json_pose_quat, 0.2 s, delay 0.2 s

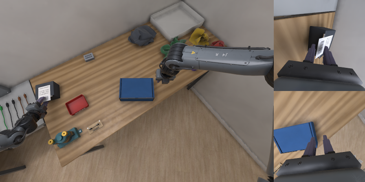R 538 -149 178, 17 0 -98, -1 -100 0, 27. L 435 604 82, 78 23 -58, 55 17 82, 29. Base. Head 0 69. Camera 216 0 822, 36 0 -93, 0 -100 0
{"right": {"position": [0.538, -0.149, 0.178], "rotation": [0.001, -0.996, 0.003, -0.087], "gripper": 0.027}, "left": {"position": [0.435, 0.604, 0.082], "rotation": [0.276, 0.530, 0.712, 0.369], "gripper": 0.029}, "base": [0.000, 0.000, 0.000], "head": [0.000, 1.200]}

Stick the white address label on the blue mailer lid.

{"left": {"position": [0.443, 0.607, 0.094], "rotation": [0.277, 0.530, 0.712, 0.369], "gripper": 0.022}}
